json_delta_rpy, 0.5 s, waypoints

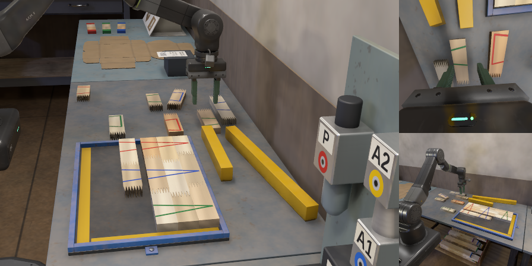R 724 17 89, 0 0 -100, -100 -1 0, 52. Base. Camera 447 -1388 619, 17 90 -41, 98 -17 2

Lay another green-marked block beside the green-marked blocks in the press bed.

{"arm": {"position": {"x": 17.0, "y": 24.2, "z": -30.0}, "rotation": {"roll": 0.3, "pitch": -0.1, "yaw": -0.1}}, "base": {"forward": 0.0, "left": 0.6, "turn_left": 0.0}}
